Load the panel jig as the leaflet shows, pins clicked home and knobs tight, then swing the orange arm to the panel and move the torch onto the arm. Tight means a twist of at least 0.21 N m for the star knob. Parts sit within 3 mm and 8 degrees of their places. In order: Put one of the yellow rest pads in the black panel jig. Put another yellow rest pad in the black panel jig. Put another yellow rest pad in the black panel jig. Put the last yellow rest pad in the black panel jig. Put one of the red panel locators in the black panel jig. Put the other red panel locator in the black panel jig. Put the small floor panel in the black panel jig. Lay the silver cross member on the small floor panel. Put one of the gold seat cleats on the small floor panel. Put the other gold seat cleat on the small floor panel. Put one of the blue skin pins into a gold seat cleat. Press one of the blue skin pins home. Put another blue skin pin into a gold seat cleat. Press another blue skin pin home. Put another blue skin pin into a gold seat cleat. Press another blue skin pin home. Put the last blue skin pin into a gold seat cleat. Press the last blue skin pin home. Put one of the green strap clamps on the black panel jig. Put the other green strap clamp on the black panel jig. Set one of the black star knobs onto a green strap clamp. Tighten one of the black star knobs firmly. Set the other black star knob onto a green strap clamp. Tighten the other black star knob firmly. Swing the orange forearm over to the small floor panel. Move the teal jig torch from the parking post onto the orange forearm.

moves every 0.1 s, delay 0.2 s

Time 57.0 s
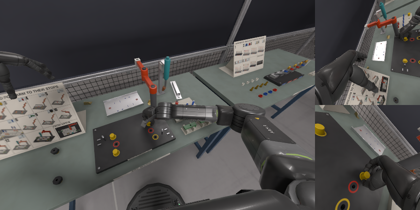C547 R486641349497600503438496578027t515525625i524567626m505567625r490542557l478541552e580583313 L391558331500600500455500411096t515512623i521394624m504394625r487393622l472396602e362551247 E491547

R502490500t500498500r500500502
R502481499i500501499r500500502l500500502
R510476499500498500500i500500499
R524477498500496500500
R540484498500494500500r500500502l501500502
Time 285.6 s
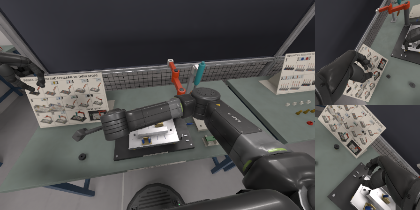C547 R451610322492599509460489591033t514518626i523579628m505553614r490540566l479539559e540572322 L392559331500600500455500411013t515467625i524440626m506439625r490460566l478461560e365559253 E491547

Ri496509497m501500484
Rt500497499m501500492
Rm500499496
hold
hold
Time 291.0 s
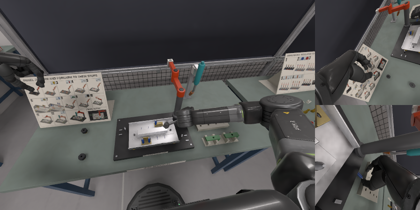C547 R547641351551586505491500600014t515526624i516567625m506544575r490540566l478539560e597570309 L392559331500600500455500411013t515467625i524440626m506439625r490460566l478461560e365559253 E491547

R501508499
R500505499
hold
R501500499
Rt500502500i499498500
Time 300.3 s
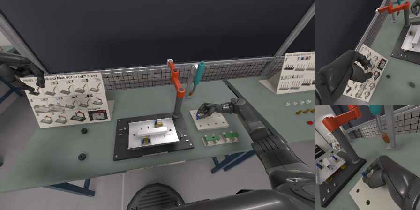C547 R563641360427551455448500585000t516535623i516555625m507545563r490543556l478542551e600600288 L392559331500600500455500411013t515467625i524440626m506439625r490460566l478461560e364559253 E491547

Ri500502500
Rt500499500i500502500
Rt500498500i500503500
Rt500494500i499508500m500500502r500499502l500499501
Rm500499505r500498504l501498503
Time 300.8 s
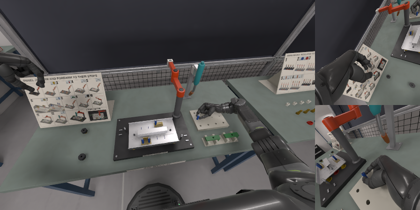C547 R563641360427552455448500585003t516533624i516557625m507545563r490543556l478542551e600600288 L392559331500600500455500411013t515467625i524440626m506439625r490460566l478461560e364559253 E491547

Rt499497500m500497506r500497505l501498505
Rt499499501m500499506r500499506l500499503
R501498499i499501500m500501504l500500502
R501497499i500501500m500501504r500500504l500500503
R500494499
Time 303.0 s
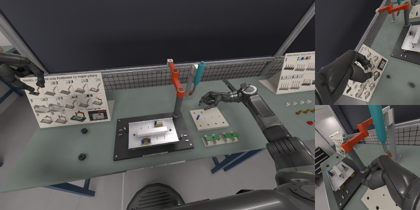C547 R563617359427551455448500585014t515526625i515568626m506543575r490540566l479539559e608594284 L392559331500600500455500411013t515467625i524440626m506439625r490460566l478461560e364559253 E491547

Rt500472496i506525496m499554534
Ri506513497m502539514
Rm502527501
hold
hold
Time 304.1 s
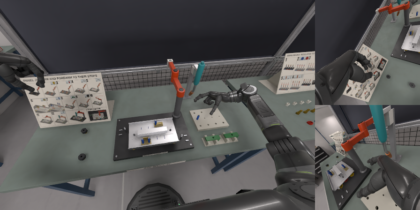C547 R563618359429555456446497584096t515490623i524603625m506605625r490540566l479539559e608594284 L392559331500600500455500411013t515467625i524440626m506439625r490460566l478461560e364559253 E491547

R496505496525486483500t500514500i500488500m500487500e509494494
R496505495525485483500t500514500i500487500m500488500
R496505495525485482500t500512500i500487500m500488500
R496505495524485482500t500510500i500488500m500488500
R497507495523486482500t500508500i500488500m500488500
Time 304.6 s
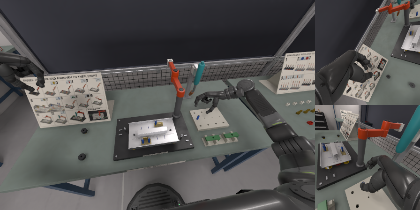C547 R563621359461588474423484561053t515515624i524582625m506584625r490540566l479539559e611591283 L392559331500600500455500411013t515467625i524440626m506439625r490460566l478461560e364559253 E491547

R497509495520487483500t500507500i500496500m500489500
R498511496513492489500t500502500i500495500m500496500
R499512498i499500500
R500509499t500503499i499497499m500499499
Rt500501500i500499500m500498500
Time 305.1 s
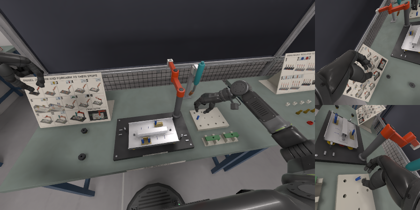C547 R562626358492600503408491537025t515527624i524568625m506567625r490540566l479539559e614590279 L392559331500600500455500411013t515467625i524440626m506439625r490460566l478461560e364559253 E491547

Rt500503500i500499500m500499500
Rt501507499i500497500m500497500r500500498l500500498
Rt500500501i500499500m500499500r500500501l500500501
Rt500502500i500499500m500499500r499500500l500500501
Rt499496501i500501501m500501501r500500501
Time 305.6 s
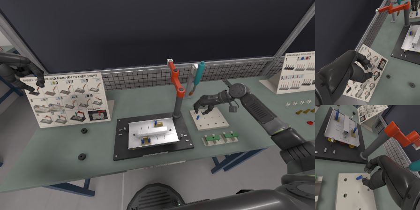C547 R562629358492600503407491537020t515530624i523565625m506566625r490540565l479539559e614591278 L392559331500600500455500411013t515467625i524440626m506439625r490460566l478461560e364559253 E491547

Rt500498500
Ri500501500
R500502500
R499509500
R499515499
R500517499
R501515499
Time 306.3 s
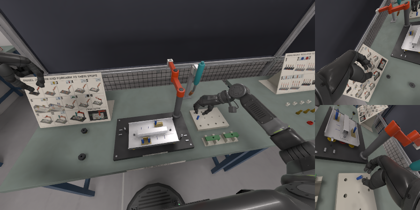C547 R562630358492600503408491537022t515528624i523565625m506566626r490540566l479539560e614592278 L392559331500600500455500411013t515467625i524440626m506439625r490460566l478461560e364559253 E491547

R500512499
R500507499
hold
hold
R500499500t500503500i500498500m500497500
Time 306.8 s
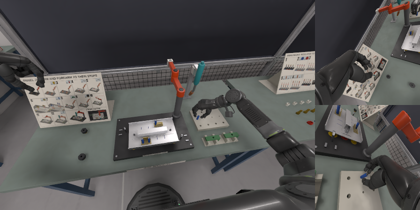C547 R562638358492600503408491537022t515528624i523565625m506566626r490540566l479539560e612594277 L392559331500600500455500410013t515467625i524440626m506439625r490460566l478461560e364559253 E491547

Rt500505500i500496500m500494500
Rt500505500i500496500
Rt500505500i500495500m500494500
Rt500504500i500495500m500494500
Rt500504500i500495500m500494500
Rt500505500i500495500m500494500
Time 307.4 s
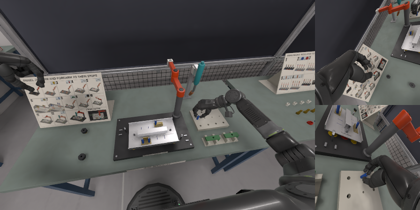C547 R562638358492600503408491537011t515534624i523561625m506560626r490540566l479539560e612594277 L392559331500600500455500411013t515467625i524440626m506439625r490460566l478461560e364559253 E491547

Rt500501500i500498500m500497500
Rt500505498i500498499m500498498r500500499l500500499
Rt501510496i499497498m500497497r500500497l500500497
Rt501513495i499495498m500496497
Rr500500497l501500497
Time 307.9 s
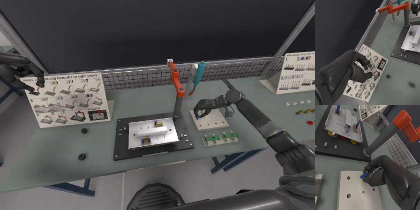C547 R562638358492600503408491537005t515535625i524557626m506554626r490540566l479539560e612594277 L392559331500600500455500411013t515467625i524440626m506439625r490460566l478461560e364559253 E491547

Rt501510497i499494498m500495498r500500497l501501498
R500499499i498493497r500500497l501501498
Ri498492497r500500497l500500498
Rm500497499r500500497l500500498
R500498499
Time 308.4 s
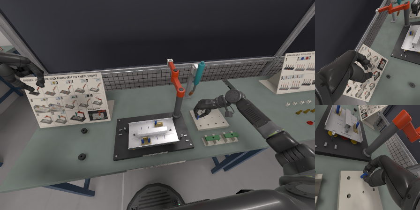C547 R562638358492600503408491537002t516538624i524557625m506553625r490540561l479540555e612594277 L392559331500600500455500411013t515467625i524440626m506439625r490460566l478461560e364559253 E491547

R500495499i499493498r500501498l500501498
R500489499
R500481499
R495476495500501500500r499501499l500501499
R486475487500504500500
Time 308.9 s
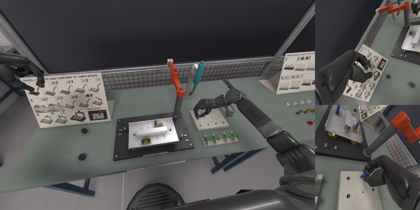C547 R562636358492600503408491537002t516538624i524557625m506553625r491541558l479541552e613594277 L392559331500600500455500411013t515467625i524440626m506439625r490460566l478461560e364559253 E491547

R476480477500507500500
R468487469500510500500r500501499
R462491468500511500500
R457492471500512501500
R454490477500513501500
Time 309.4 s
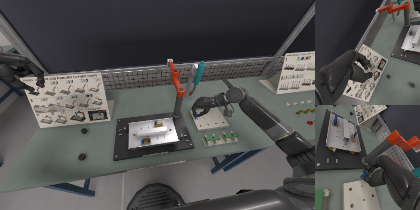C547 R553626350493600504411492545002t516538624i525557626m506553625r490542557l478542551e617590273 L392559331500600500455500411013t515467625i524440626m506439625r490460566l478461560e364559253 E491547

R452489485500513501500
R450488493500512500500
R449488498500512500500
R450490503500512500500
R452494506500511501500
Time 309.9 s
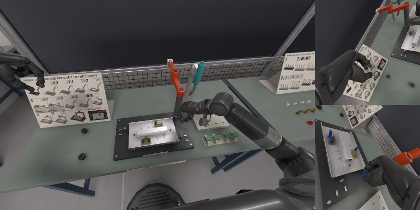C547 R530621340494600506423491563002t516538624i525557626m506553625r490542556l478542551e610597277 L392558331500600500455500411013t515467625i524440626m506439625r490460566l478461560e364559253 E491547

R457499508500510500500
R466505507500508500500
R478511505500505500500
R489515502
R498513500
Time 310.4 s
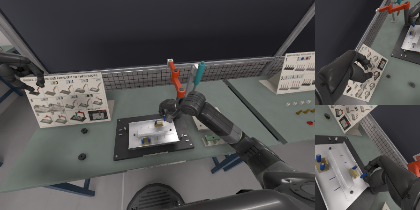C547 R507620343495600507436492576002t516538624i525557626m506553625r490542556l478542551e589608289 L392559331500600500455500410013t515467625i524440626m506439625r490460566l478461560e365559253 E491547

Ri498492497m500498499r500501499
hold
hold
hold
R501499500500501500500
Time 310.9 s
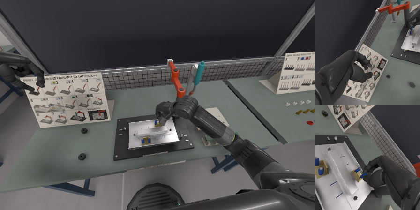C547 R504625344495600507437492578002t516538624i525557625m507553625r490543556l478542551e586610289 L392559331500600500455500411013t515467625i524440626m506439625r490460566l478461560e365559253 E491547

hold
hold
R501499499
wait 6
R503501499502500503500
R505502498505500506500
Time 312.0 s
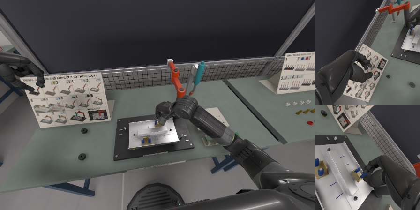C547 R504625344495600507438492578002t516538624i525557625m507553625r490543556l478542551e586610289 L392559331500600500455500410013t515467625i524440626m506439625r490460566l478461560e365559253 E491547

R506503498504500506500
R504503499
R501504500t502510497i497492497
R500505500
R500505499
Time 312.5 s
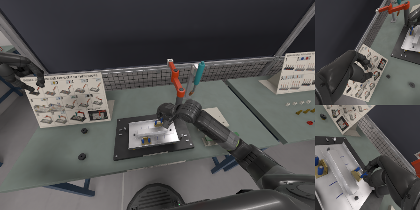C547 R505626344489599511439484578002t516538624i525557625m507553625r490543556l478542551e589611284 L392559331500600500455500411013t515467625i524440626m506439625r490460566l478461560e364559253 E491547

R501504499
R502504499
R502504499
R501505500
R501504500
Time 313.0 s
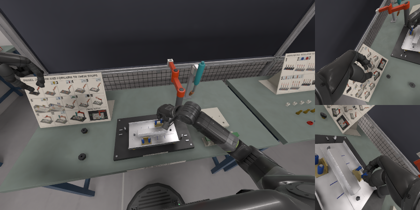C547 R505629344489599511439484577002t516538624i523557625m506552625r490543556l478542551e589612283 L392559331500600500455500411013t515467625i524440626m506439625r490460566l478461560e365559253 E491547

hold
R501499499
hold
hold
hold
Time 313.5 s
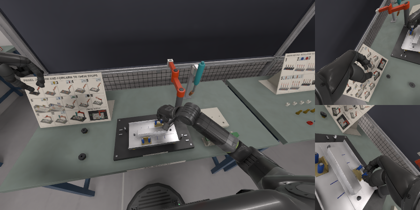C547 R505630344489599511439484577002t516538624i523557625m506552625r490543556l478542551e589612282 L392559331500600500455500411013t515467625i524440626m506439625r490460566l478461560e365559253 E491547

Rm500499500
hold
Rt501506498i499495498
Rt500501500i500499500m500500499
Rt500499500i500501500m500501500
Rt500498500i500501500m500502500
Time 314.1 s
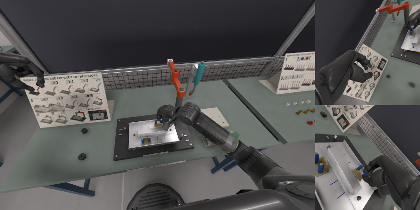C547 R505630344489599511439484578002t516538624i523557625m506552625r490543556l478542551e589612282 L392559331500600500455500410013t515467625i524440626m506439625r490460566l478461560e365559253 E491547

Rt500498500i499502500m500502500
Rt500497500i499502500m500503500
Rt500494500i500507499m500511500r500498502l500499502
Rm500512500r500499504l501498503
Rt499496500i501503500m500508501r500497505l501498506
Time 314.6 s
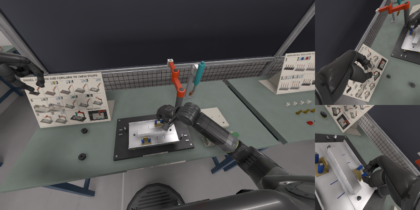C547 R505630344489599511439485578008t516535624i523561626m506555625r490543556l478542551e589612282 L392559331500600500455500411013t515467625i524440626m506439625r490460566l478461560e365559253 E491547

Ri500499500m500502500r500499506
R501497500m500499500l500500503
R502493500i500499500m500499500r500500504l500500502
R501487500l500500502
R501481499r500500502
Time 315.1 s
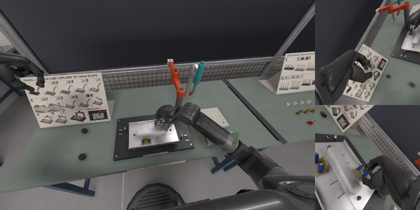C547 R505630344489599511439485578020t515530624i523565625m506565625r490540563l479540557e589612282 L392559331500600500455500411013t515467625i524440626m506439625r490460566l478461560e365559253 E491547

R498480502
R492487508
R489494511
R493498508
hold
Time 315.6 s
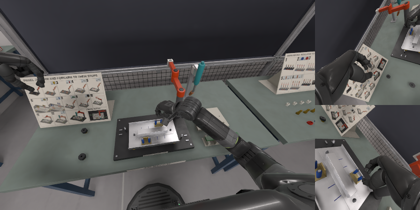C547 R503623346489599511439484578020t515529624i524564625m506564625r490540566l479540559e587610287 L392559331500600500455500411013t515467625i524440626m506439625r490460566l478461560e364559253 E491547

hold
hold
hold
hold
R501502499
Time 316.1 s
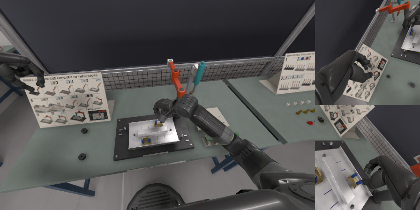C547 R501622348489599511439485578020t515529624i524564625m506564625r490540566l479540559e585610289 L392559331500600500455500411013t515467625i524440626m506439625r490460566l478461560e365559253 E491547

R502504498
R503505498
R502505499
R502506499
R502509498500500500500
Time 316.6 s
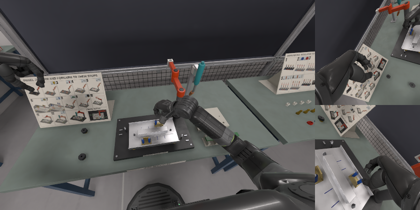C547 R502624347489599511439484577020t515530624i524564625m506564625r490540566l479540559e585611288 L392559331500600500455500411013t515467625i524440626m506439625r490460566l478461560e365559253 E491547

R502511498
R502511499t500495501
R502511499t500492502
R502511500t500490503
Rt500488504
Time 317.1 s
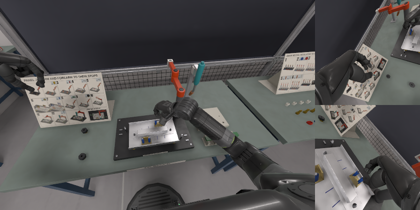C547 R502625348488599512439483577013t515536622i524564625m506564625r490540566l479540559e586611287 L392559331500600500455500411013t515467625i524440626m506439625r490460566l478461560e365559254 E491547

R502510500t500486504
R502506500t500485504
R501502501t500483504
R501497502t500484503
R500493501t500487502
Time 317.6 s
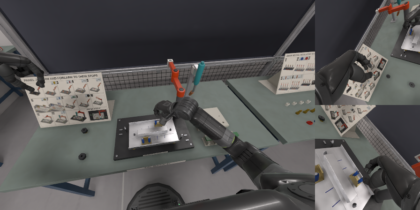C547 R502624347488599512439484577017t515532624i524564625m506564625r490540566l479540559e586611287 L392559331500600500455500410013t515467625i524440626m506439625r490460566l478461560e365559254 E491547

R501493499
Rt500505499
Rt500509498
Rt500509498
R501499500t500505499
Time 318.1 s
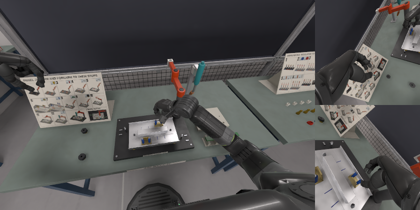C547 R502622347489599511439484578027t515522626i524564625m506564625r490540566l479540559e585610288 L392559331500600500455500411013t515467625i524440626m506439625r490460566l478461560e365559253 E491547

hold
hold
R501499500
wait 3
R501489500
R500479499
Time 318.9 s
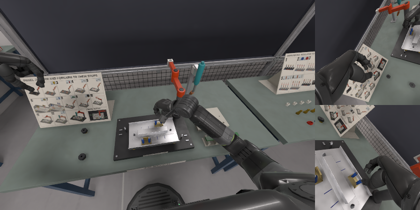C547 R502622347489599511439484577021t515529624i524564625m506564625r490540566l479540559e585610288 L392559331500600500455500411013t515467625i524440626m506439625r490460566l478461560e365559253 E491547

R490473498
R478474496
R467481494
R463489493
R466494493
